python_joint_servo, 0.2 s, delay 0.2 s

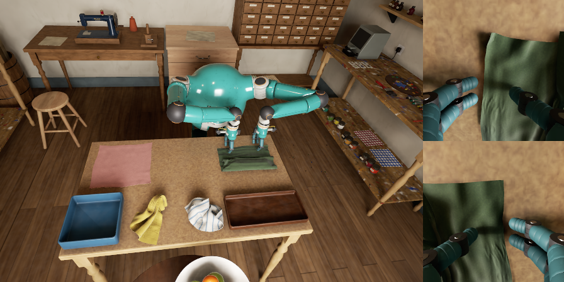R joints 128 37 -88 120 -82 76 109, 338 28 22, 0 -1 -100, -100 1 0, 39, tips 0 -28 146, 12 27 146, -12 27 146. L joints 107 83 -74 143 -84 82 85, 331 194 24, -3 -1 -100, 100 0 -3, 39, tips 0 28 146, 12 -28 147, -12 -27 147. Torso joints 370. Base. Camera 1290 -266 1000, -71 14 -69, 13 99 7
right.servo_j([2.238, 0.644, -1.530, 2.092, -1.430, 1.324, 1.911])
right.gripper.move(0.039)
right.move_thumb(0.000, -0.028, 0.146)
right.move_index(0.012, 0.027, 0.146)
right.move_middle(-0.012, 0.027, 0.146)
left.servo_j([1.861, 1.440, -1.292, 2.502, -1.463, 1.427, 1.490])
left.gripper.move(0.039)
left.move_thumb(0.000, 0.028, 0.146)
left.move_index(0.012, -0.028, 0.147)
left.move_middle(-0.012, -0.027, 0.147)
torso.move(0.370)
base.move(0.000, 0.000, 0.000)

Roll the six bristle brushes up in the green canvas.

right.servo_j([2.220, 0.637, -1.544, 2.085, -1.441, 1.310, 1.904])
right.gripper.move(0.038)
right.move_thumb(0.000, -0.028, 0.145)
right.move_index(0.012, 0.027, 0.147)
right.move_middle(-0.012, 0.027, 0.147)
left.servo_j([1.632, 1.393, -1.061, 2.507, -1.520, 1.527, 1.508])
left.gripper.move(0.038)
torso.move(0.371)
